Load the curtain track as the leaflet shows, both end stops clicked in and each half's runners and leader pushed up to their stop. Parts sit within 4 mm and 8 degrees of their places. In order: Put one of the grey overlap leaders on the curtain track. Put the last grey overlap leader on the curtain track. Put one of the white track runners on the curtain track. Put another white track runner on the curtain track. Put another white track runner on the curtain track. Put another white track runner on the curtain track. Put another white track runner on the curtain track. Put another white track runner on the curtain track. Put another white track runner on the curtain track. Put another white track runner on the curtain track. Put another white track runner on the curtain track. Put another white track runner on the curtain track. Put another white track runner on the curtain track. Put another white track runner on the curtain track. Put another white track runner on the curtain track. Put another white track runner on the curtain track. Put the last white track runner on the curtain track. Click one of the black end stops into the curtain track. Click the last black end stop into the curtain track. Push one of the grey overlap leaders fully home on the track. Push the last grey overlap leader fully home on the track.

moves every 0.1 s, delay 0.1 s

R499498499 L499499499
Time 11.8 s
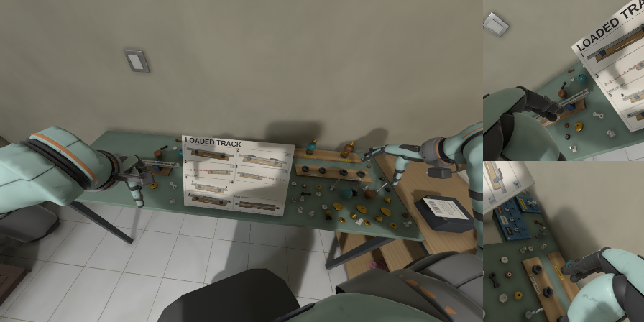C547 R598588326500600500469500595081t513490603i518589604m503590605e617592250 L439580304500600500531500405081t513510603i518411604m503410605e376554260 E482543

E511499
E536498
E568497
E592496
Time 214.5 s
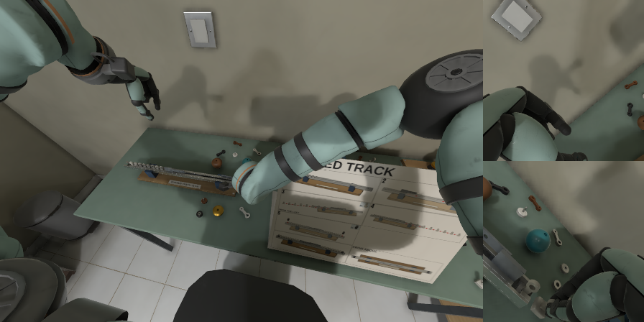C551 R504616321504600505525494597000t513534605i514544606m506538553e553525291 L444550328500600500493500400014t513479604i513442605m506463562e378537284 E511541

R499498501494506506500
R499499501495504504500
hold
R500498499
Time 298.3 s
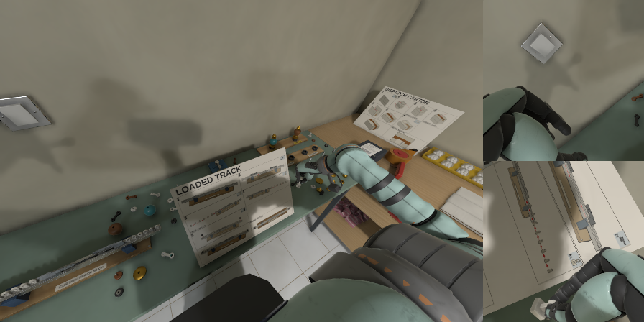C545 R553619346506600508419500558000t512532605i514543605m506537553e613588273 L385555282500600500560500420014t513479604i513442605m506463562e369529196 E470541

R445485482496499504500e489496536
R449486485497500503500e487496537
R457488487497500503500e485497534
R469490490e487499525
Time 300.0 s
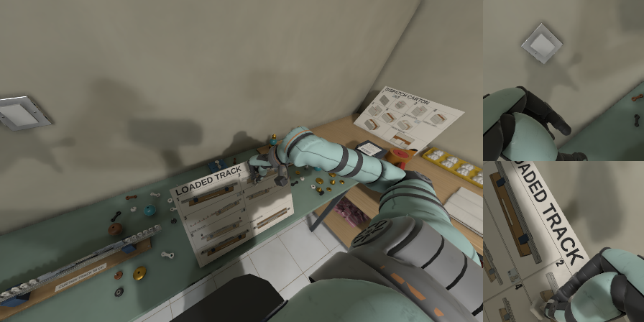C545 R506596332500600501422500563000t514532605i514542605m506537552e592572318 L385555281500600500560500420014t513479604i513442605m506463562e369529196 E470541

R444443485501506500500e428455554
R443449484501507500500e424454542
R443462484501507501500e424460527
R443476484501506501500e429471516
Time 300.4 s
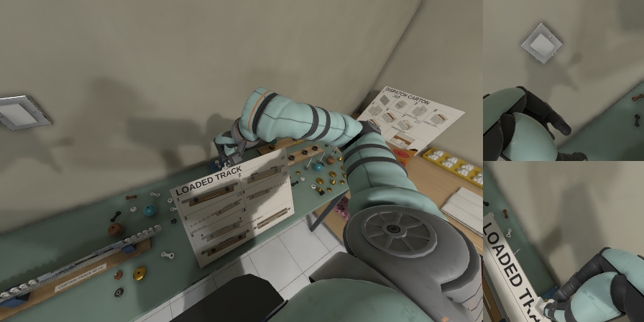C545 R485576327501600502428500570000t514532605i514542605m506537552e568556334 L385555281500600500560500420014t513479604i513442605m506463562e370529196 E470541

R444493485501506501500e432485507
R444510485500507501500e434498500
R443528485500507502500e437514494
R444543485501506502500t501510497e440529488
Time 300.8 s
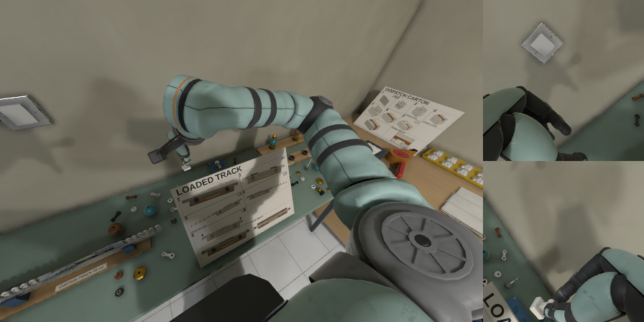C545 R457574321501600503437499578000t514532605i514542605m506537552e531549337 L385555281500600500560500420014t513479604i513442605m506463562e370529196 E470541

R449556487501506501500e449540484
R456564488501507501500e458547480
R469567490501507502500
R482568493501506502500
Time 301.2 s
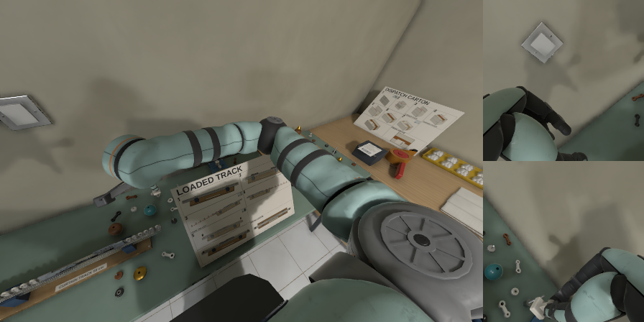C545 R436599316502600504446498584000t514532605i514542605m506537552e512566329 L385555281500600500560500420014t513479604i513442605m506463562e370529196 E470541

R493567496501506502500
R500567498500507502500
R502561499500506501500
R502553499500505501500
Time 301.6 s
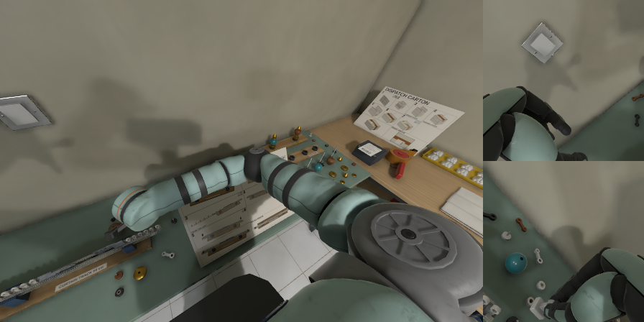C545 R432628315501600505455496589000t513532605i514542605m506537552e510582322 L385555281500600500560500420014t513479604i513442605m506463562e370529196 E470541

R502539498500503501500
R502524499500502501500e499509493
R502511499
hold
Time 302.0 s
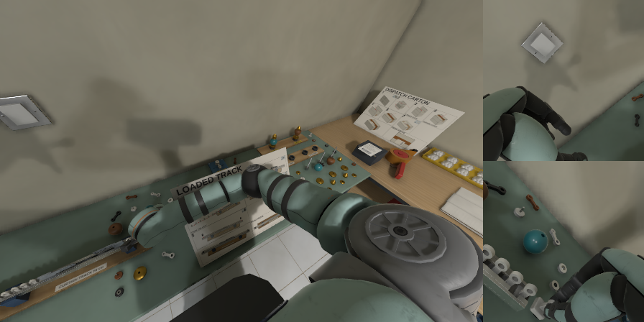C545 R432644315501600506459495591000t513532605i514542605m506537552e510588319 L385555281500600500560500420014t513479604i513442605m506463562e370529196 E470541

hold
hold
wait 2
R502498500
hold
